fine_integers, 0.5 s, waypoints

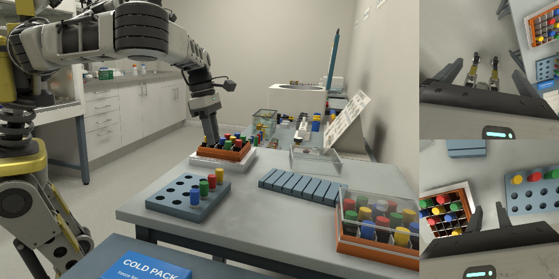R 436 -330 114, 16 -20 -97, -78 -62 0, 31. L 402 27 326, 0 0 -100, 0 -100 0, 110. Base. Camera 25 -983 337, 50 82 -28, 86 -51 3
43562,-32951,11429,27128,-13071,3449,3053,40205,2662,32587,31407,-8,1,11000,0,0,0

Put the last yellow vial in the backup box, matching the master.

40305,-41375,8945,28326,-13565,32,3053,40218,2660,32587,31413,-12,8,11000,18,-1,-1
